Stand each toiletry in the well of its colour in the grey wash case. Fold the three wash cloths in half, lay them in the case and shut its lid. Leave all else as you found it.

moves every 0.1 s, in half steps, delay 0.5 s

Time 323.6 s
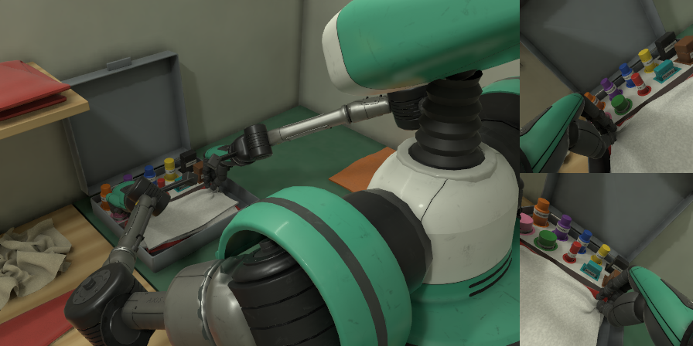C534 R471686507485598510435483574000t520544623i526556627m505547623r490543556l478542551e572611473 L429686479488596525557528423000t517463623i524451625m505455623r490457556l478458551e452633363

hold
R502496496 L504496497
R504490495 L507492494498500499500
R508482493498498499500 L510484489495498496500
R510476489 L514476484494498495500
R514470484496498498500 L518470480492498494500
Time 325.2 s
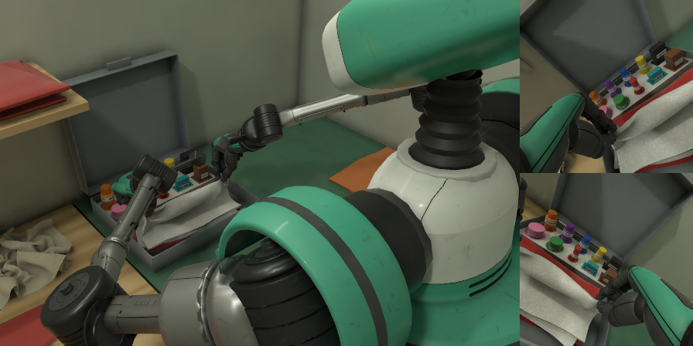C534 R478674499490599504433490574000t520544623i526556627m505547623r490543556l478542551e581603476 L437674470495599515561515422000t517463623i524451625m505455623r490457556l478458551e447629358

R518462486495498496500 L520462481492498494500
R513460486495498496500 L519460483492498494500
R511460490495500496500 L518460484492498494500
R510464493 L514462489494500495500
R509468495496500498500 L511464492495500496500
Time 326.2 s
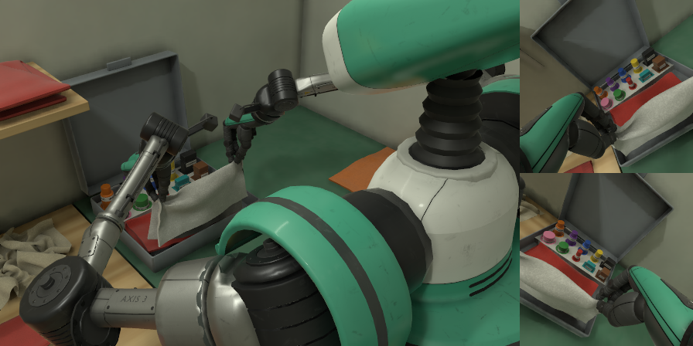C534 R487656492496600498431499572000t520543623i526556627m505547623r490543556l478542551e591594477 L448656459505600503564499423000t517463623i524451625m505455623r490457556l478458551e443623356

hold
hold
hold
hold
hold
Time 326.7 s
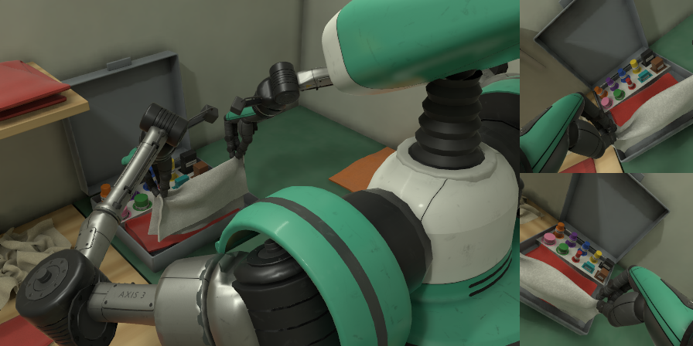C534 R487653492496600497431500572000t520543623i526556627m505547623r490543556l478542551e592592477 L449653459507600501564497423000t517463623i524451625m505455623r490457556l478458551e442621357

hold
hold
hold
hold
hold
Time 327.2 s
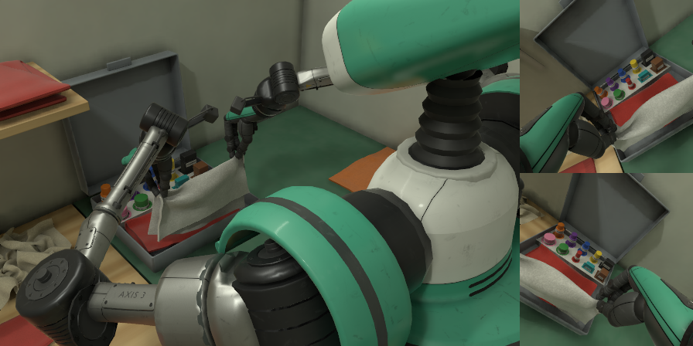C534 R487653492496600497431500572000t520543623i526556627m505547623r490543556l478542551e592592477 L449653459507600501564497423000t517463623i524451625m505455623r490457556l478458551e442621357

hold
hold
hold
R500502500 L500502500
R500506500 L499506502
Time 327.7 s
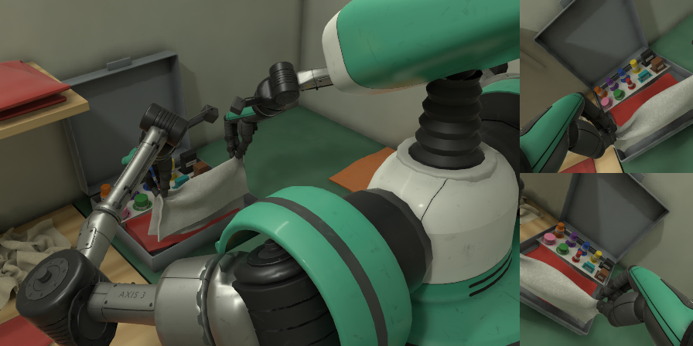C534 R487653492496600497431500572000t520543623i526556627m505547623r490543556l478542551e592592477 L449653459507600501564497423000t517463623i524451625m505455623r490457556l478458551e442621357

R500514500501500498500 L499514502
R499520502 L499522502
R496524503 L498528499
R496526503 L499530497498500499500
R498528499 L501530494
R500530496 L507530490498500499500
R501530494 L509528485496500498500
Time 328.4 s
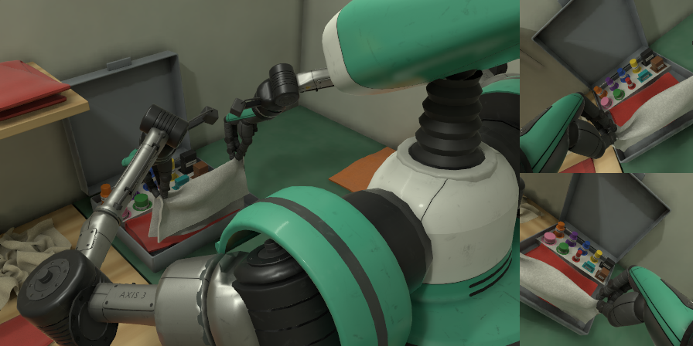C534 R487655492496600497431500572000t520543623i526556627m505547623r490543556l478542551e591592477 L449654459507600501564497423000t517463623i524451625m505455623r490457556l478458551e442621357

R500528496 L510528483497500496500
R500528496 L510528483497500496500
R500528496 L507528486496502498500
R496528498 L497526496498502499500
R491526505 L489526508502500501500
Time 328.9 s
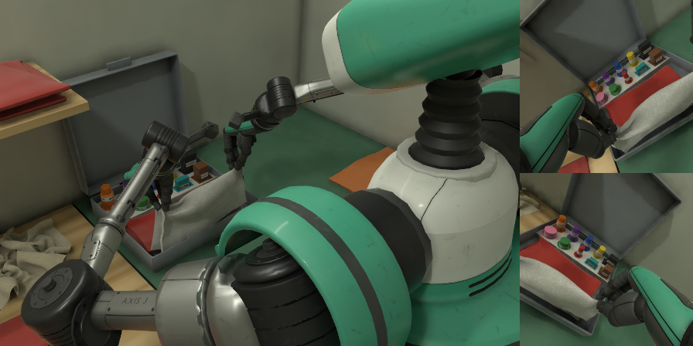C534 R487662492497600497431500572000t520543623i526556627m505547623r490543556l478542551e590595477 L449662458507600500564495423000t517463623i524451625m505455623r490457556l478458551e443624355

R488522512501500503500 L484522515504500502500
R485520513503500504500 L481520517505500504500
R486520516 L483518518505500504500
R484520515504500502500 L484520519505500504500
R486520516 L483520518505500504500
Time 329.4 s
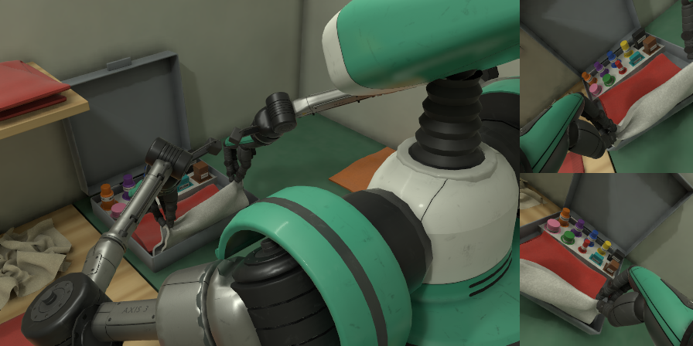C534 R487670491497600497431500572000t520543623i526556627m505547623r490543556l478542551e588599477 L451670454509600497563492423000t517463623i524451625m505455623r490457556l478458551e444627353

R487520514503500504500 L481520517505500504500e503500508
R486520516 L483520518505500504500
R486520516503500504500 L483520518506500505500
R487520514503500504500 L483520517507500503500
R488522512505500504500 L482522516506500505500
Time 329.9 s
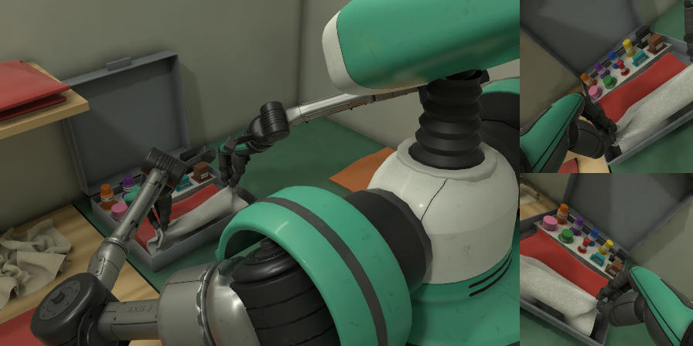C534 R483675495495600498431498572000t520543623i526556627m505547623r490543556l478542551e584602476 L446675459506600501563497423000t517463623i524451625m505455623r490457556l478458551e445629355

R487522514 L483522517506500505500
R487522514503502504500 L486522516506500505500
R488520512503502504500 L487520514506500505500
R490516511505500504500 L488518512506500505500
R495512506 L493512510
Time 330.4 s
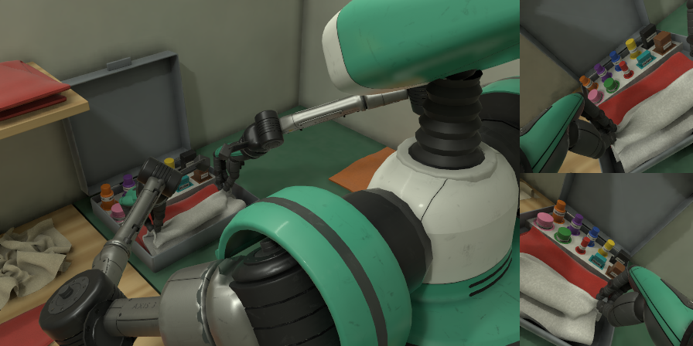C534 R479681498493600500430495572000t520543623i526556627m505547623r490543556l478542551e580605475 L442681464503600505563502423000t517463623i524451625m505455623r490457556l478458551e447630357

R497508505 L496508505
L499504502502498501500
L498502499
hold
hold
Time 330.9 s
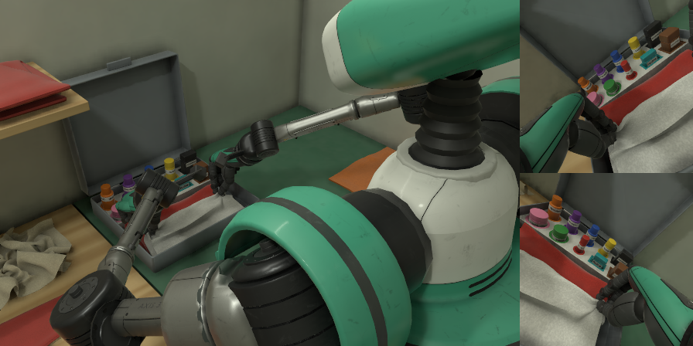C534 R475686502490599503431491572000t520544623i526556627m505547623r490543556l478542551e576609474 L438686468499599510563509423000t517463623i524451625m505455623r490457556l478458551e449632359

R499500502 L499500502
R498500504502500501500 L496500503
R495500506 L492498507501500503500
R492500507502500501500 L491498509
R489500508502500501500 L490498513504500502500
R489500510503500504500 L490500513504500502500
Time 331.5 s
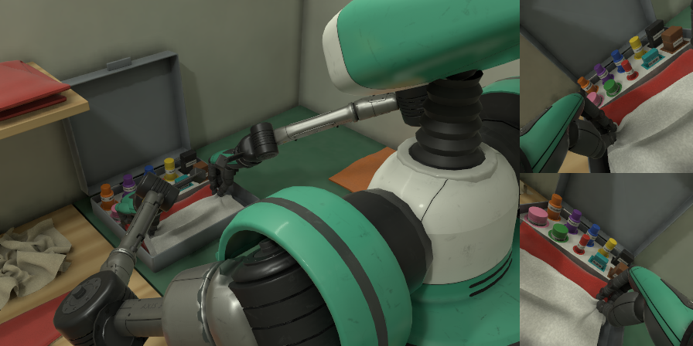C534 R475687503489599504431490572000t520544623i526556627m505547623r490543556l478542551e576609474 L437687469498599512564510424000t517463623i524451625m505455623r490457556l478458551e449632359

R490500511 L488500512
R493498510 L490498511501500503500
R493498506502500501500 L492498507
R496500505 L496498505502500501500
hold
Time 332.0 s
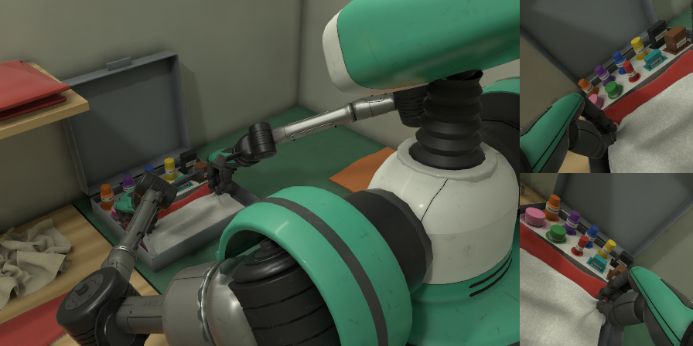C534 R474687504489599505431489571000t520544623i526556627m505547623r490543556l478542551e575610473 L435687471497599513564512424000t517463623i524451625m505455623r490457556l478458551e450632361

hold
hold
hold
hold
R501496498 L501498498
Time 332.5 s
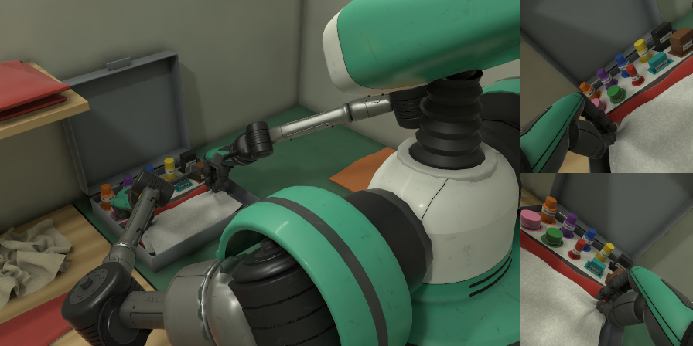C534 R472687506487599506431487571000t520544623i526556627m505547623r490543556l478542551e573610473 L433687474495599514563514424000t517463623i524451625m505455623r490457556l478458551e451632363

R504492495 L504494497
R509482491 L508486493498500499500
R512476488498500499500 L512478488497500496500
R514470484496500498500 L516470485495500496500e485486489
R516468481495500496500 L517468482495502496500
R517466482 L519468483495502496500
R517464482497500496500 L517468482495500496500
R519466483495500496500 L519468483495500497500
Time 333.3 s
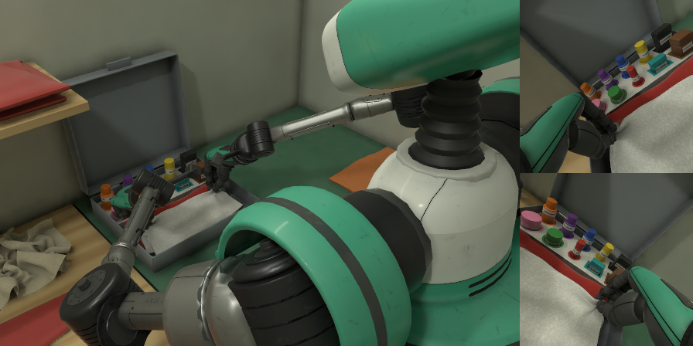C534 R472686505487599507431486571000t520544623i526556627m505547623r490543556l478542551e574610474 L434686473496599514564513424000t517463623i524451625m505455623r490457556l478458551e450632362

R517466482e517472506 L517468482495500497500
R517466482497500496500e518474504 L518468484495500496500
R517464482497500496500 L517468483495500496500
R519464483495500496500 L519468483495500496500
R517466482 L517468482495500496500
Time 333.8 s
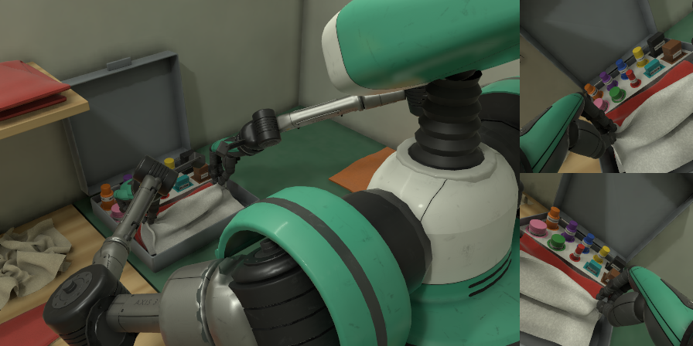C534 R477677501490599504431490572000t520544623i526556627m505547622r490543556l478542551e580605476 L438678468499599510563508423000t517463623i524451625m505455623r490457556l478458551e447629359

R516464485496500498500 L516466485495500496500
R513462486497500496500 L515464487495500496500
R514460489495500496500 L514462489495500496500
R510460489495498496500 L511462490495500497500
R508464493 L509466491493500497500
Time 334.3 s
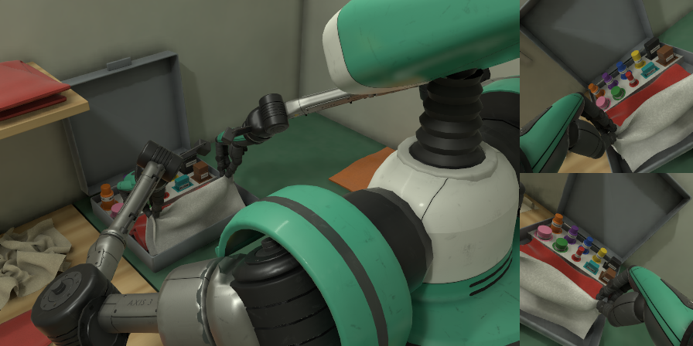C534 R482669496492600501431494572000t520544623i526556627m505547622r490543556l478542551e585599477 L443670464502600506564504423000t517463623i524451625m505455623r490457556l478458551e445626356

R505466494497500496500 L508470493495500496500
R504476495 L504478495497500496500
R502484496 L502486496
L501494498498502499500
hold
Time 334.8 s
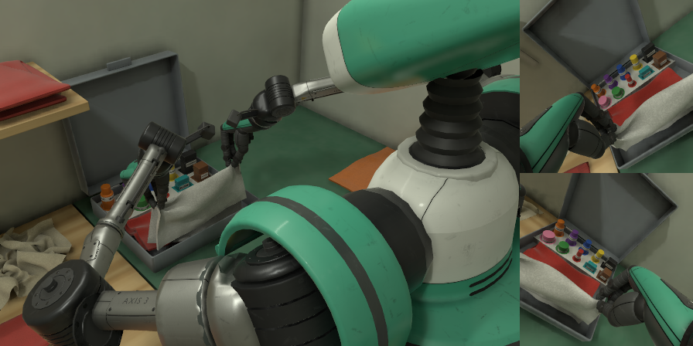C534 R485659492495600498431498572000t520544623i526556627m505547622r490543556l478542551e589594477 L447661460505600503564499423000t517463623i524451625m505455623r490457556l478458551e443624356

hold
L502498501
hold
L500498500
hold
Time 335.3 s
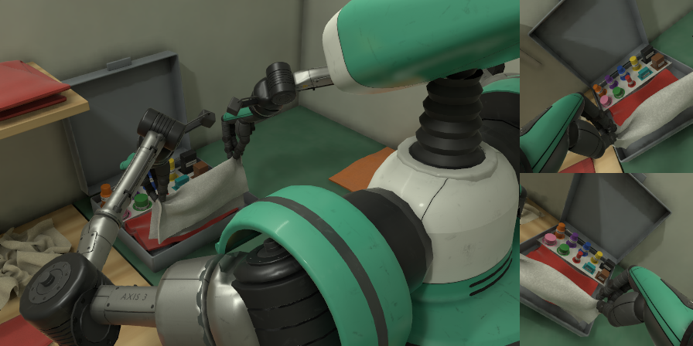C534 R486653491497600497431500572000t520544623i526556627m505547622r490543556l478542551e590592477 L448656459507600500564495423000t517463623i524451625m505455623r490457556l478458551e443622357

hold
hold
hold
hold
hold
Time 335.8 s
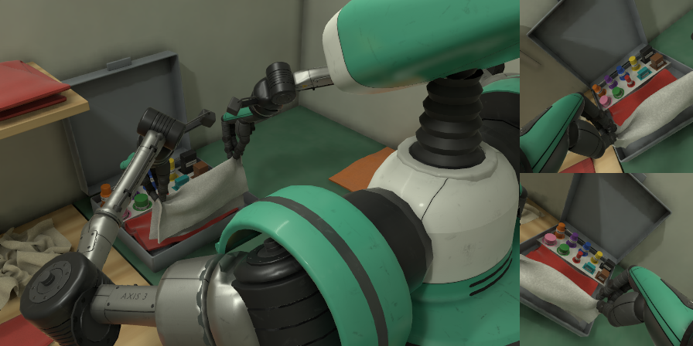C534 R486654491497600497431500572000t520544623i526556627m505547622r490543556l478542551e590592477 L448656459507600500563495423000t517463623i524451625m505455623r490457556l478458551e443622357

hold
hold
hold
hold
hold
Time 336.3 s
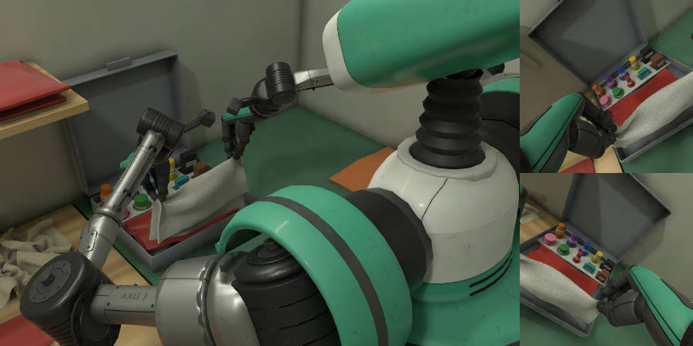C534 R486654491497600497431500572000t520544623i526556627m505547622r490543556l478542551e590592477 L448656459507600500563495423000t517463623i524451625m505455623r490457556l478458551e443622357

hold
hold
hold
hold
hold
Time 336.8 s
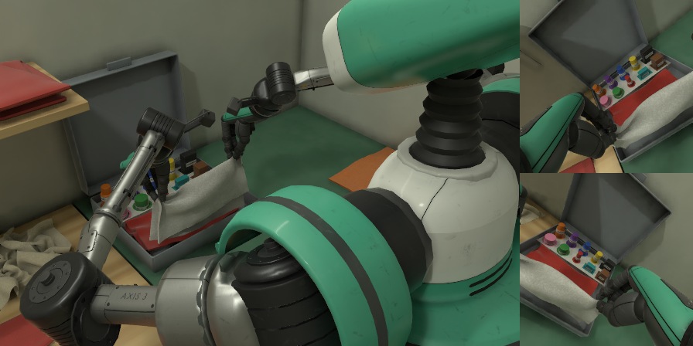C534 R486654491497600497431500572000t520544623i526556627m505547622r490543556l478542551e590592477 L448656459507600500563495423000t517463623i524451625m505455623r490457556l478458551e443622357

hold
R502502501 L500504500
R501508503 L501508498
R499516502 L501516498e497500496
R499522502 L501524498
R499530502 L502532496
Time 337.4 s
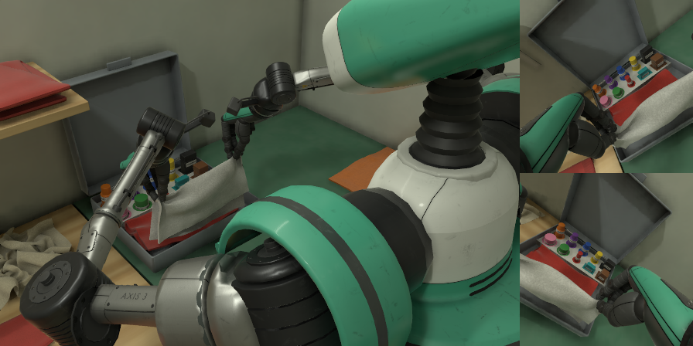C534 R486654491497600497431500572000t520544623i526556627m505547622r490543556l478542551e590592477 L448656459507600500563495423000t517463623i524451625m505455623r490457556l478458551e443622357

R499534502 L502534496m499511493
R497536501501500503500 L500536496
R495534502503500504500 L498534499
R490532507503500504500 L493532506504500502500
R488530512503500504500 L488530512505500504500
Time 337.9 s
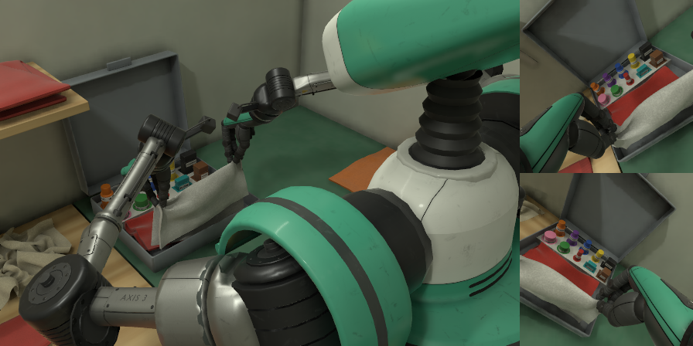C534 R486657492497600497431500572000t520544623i526556627m505547622r490543556l478542551e590594477 L448660459507600500563495423000t517463623i524451625m505455623r490457556l478458551e443622356

R486528516505500504500 L483526517505500504500
R485526517 L482524520506500505500
R483524518503502504500 L480522519506500505500
R483526517505502504500e479508497 L481524517506500505500
R483526517505500504500 L481524517506500505500
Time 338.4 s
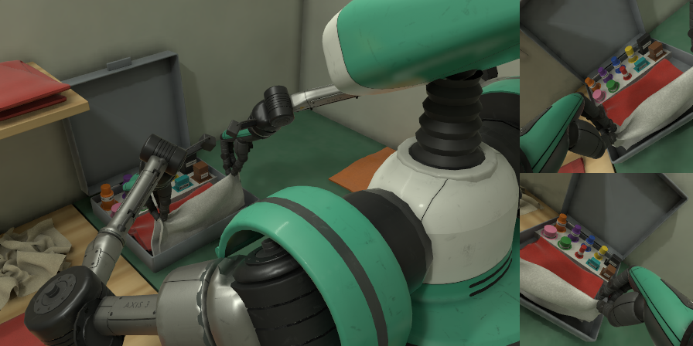C534 R484666493495600498431498572000t520544623i526556627m505547622r490543556l478542551e588598477 L447669459507600501563496423000t517463623i524451625m506455623r490457556l478458551e444626355

R483524517505500504500 L482522520506500505500
R485526517 L482522520506500505500
R485526517505500504500 L482522520506500505500
R484526519 L482522520506500505500
R485526517505500504500 L482522520508500506500
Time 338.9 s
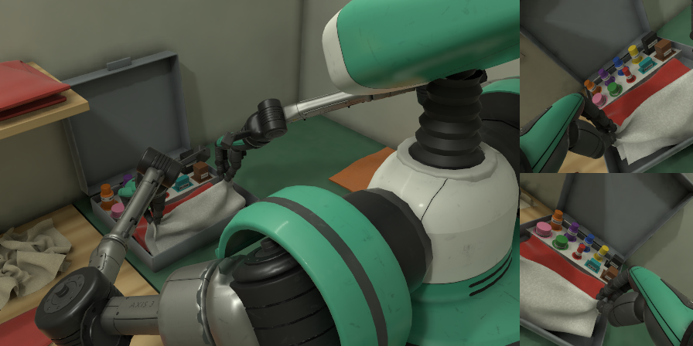C534 R480674498492600501431493572000t520544623i526556627m505547622r490543556l478542551e583601476 L442675464503600506563503423000t517463623i524451625m506455623r490457556l478458551e446628357

R485526517 L482522520508500506500
R485524517505500504500 L481522517506498505500
R486522516 L483520517506498505500
R487520514503500504500 L486516516506500505500
R491514509 L489510510
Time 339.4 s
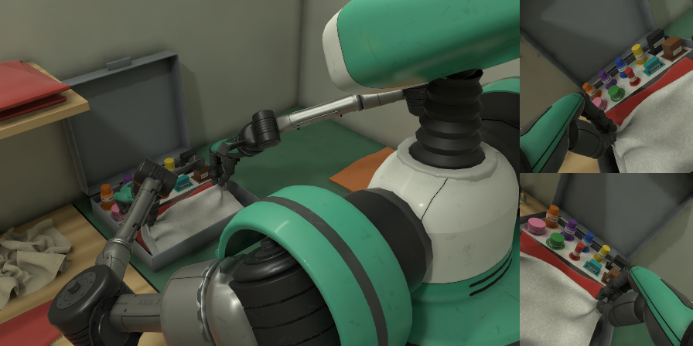C534 R476680503489599504431489572000t520544623i526556627m505547622r490543556l478542551e579605475 L437681470498599511563509423000t517463623i524451625m506455623r490457556l478458551e448630360

R495508506504502502500 L492506507
L498502504502500501500
L499500502
Le496496500
hold
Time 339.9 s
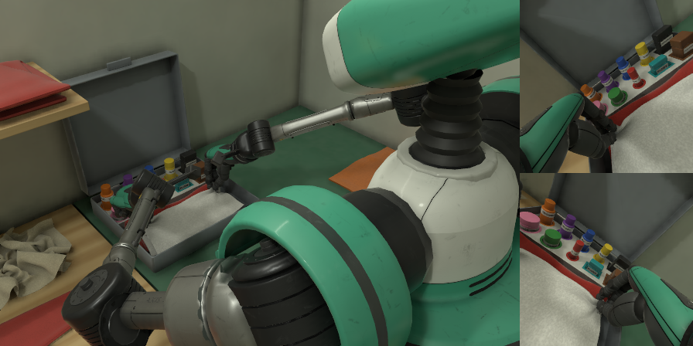C534 R472686507486599507431486571000t520544623i526556627m505547622r490543556l478542551e574609473 L432686475494599516563516424000t517463623i524451625m506455623r490457556l478458551e451632363

R500500500
hold
Rt500527486i493478491 Lt502469486i494518491
Rt498518491i495484494m501497497r500499502l500499501 Lt501478491i496511495m499504496r500501502l500501501
Rt496500499i498501499m501509501r500499504l501497503 Lt500494498i499496500m500491501r500502506l501502505
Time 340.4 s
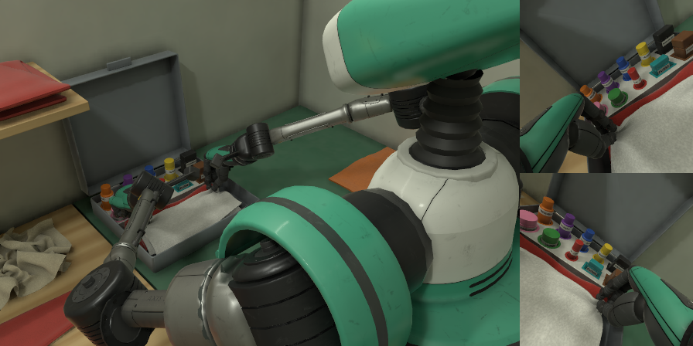C534 R471687507486599508432484571000t520544623i526556627m505547622r490543556l478542551e573610473 L432687475494598517563517424000t517463623i524451625m506455623r490457556l478458551e451632364

Rt495487502i498505498m501517503r500499506l501498507 Lt499507501i500487500m501483502l500501506
Rt495484502i498508498m500518503r500499504 Lt499510501i500486499m502482502l501502507
Rt495483502i498509498m500516503l500500504 Lt498512502i500487499m501486502r500500502
Rt499493501i500505500m500505501r500500502 Lt499505501i500495500m500495501r500500502
Rt500498500m500499500r500500502l500500502 Lt500501500r500500502
Rt500501500r500500502 Li500502500m500502500r500500502
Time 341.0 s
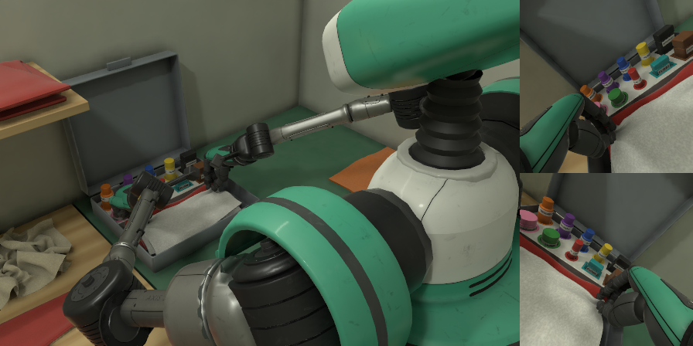C534 R471687507486599508432484571000t520544622i526558627m506550622r490542559l479539553e573610473 L432687475494598517563517424000t516461623i524446626m505449623r490459560l478460554e451632364

Rr500500502 Lr500500502
Lr500500502
Rr500499501
Rt500501500r500499501
hold
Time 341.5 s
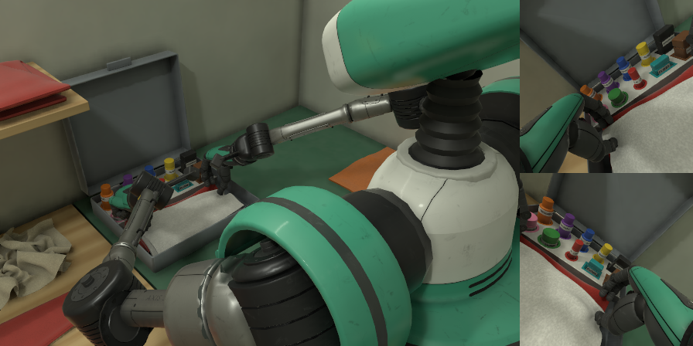C534 R471687508486599508432484571023t515528625i524565625m506566626r490541564l479539559e573610473 L432687475494598517563517424022t515471624i524434625m506434626r490460564l479461559e451632364

R500496500 L500496500
R500492500 L500492500
R500486500 L500486500
R500480500 L501480498
R500472500 L501474498
R500470500 L500470500
R501472498 L500472500
R502476501 L500476500
R502482501 L500482500
